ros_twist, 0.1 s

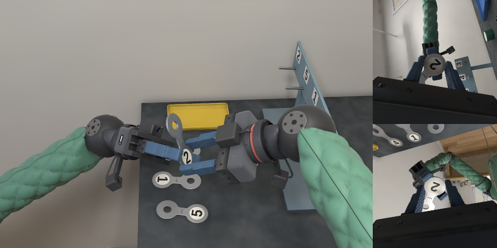R 517 -441 171, 15 84 -53, -98 8 -16, 44. L 520 -430 164, -46 -83 32, 46 -53 -71, 44. Camera -3 -491 764, 71 8 -70, 11 -99 0

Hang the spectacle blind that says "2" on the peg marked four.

right_twist: {linear: {x: -0.001, y: 0.003, z: -0.001}, angular: {x: 0.00, y: 0.00, z: 0.00}}
right_gripper: {position: 0.062}
left_twist: {linear: {x: 0.000, y: 0.000, z: 0.000}, angular: {x: 0.00, y: 0.00, z: 0.00}}
left_gripper: {position: 0.034}
